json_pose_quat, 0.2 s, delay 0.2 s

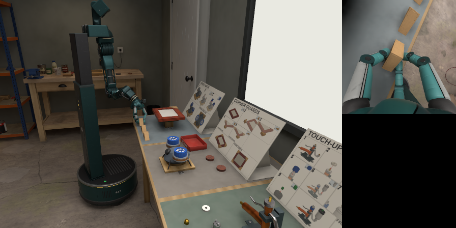R 133 -456 31, -18 -55 -82, -95 30 0, 23, tips 0 -33 158, 11 6 153, -11 6 153. Base. Camera -483 -1852 609, 51 80 -33, 85 -53 0
{"arm": {"position": [0.133, -0.456, 0.031], "rotation": [0.244, 0.563, -0.770, 0.178], "gripper": 0.023, "thumb": [0.000, -0.033, 0.158], "index": [0.011, 0.006, 0.153], "middle": [-0.011, 0.006, 0.153]}, "base": [0.000, 0.000, 0.000]}

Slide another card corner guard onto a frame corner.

{"arm": {"position": [0.133, -0.450, 0.054], "rotation": [0.297, 0.606, -0.707, 0.212], "gripper": 0.007, "thumb": [0.000, -0.026, 0.157], "index": [0.007, 0.004, 0.151], "middle": [-0.008, 0.004, 0.152]}}
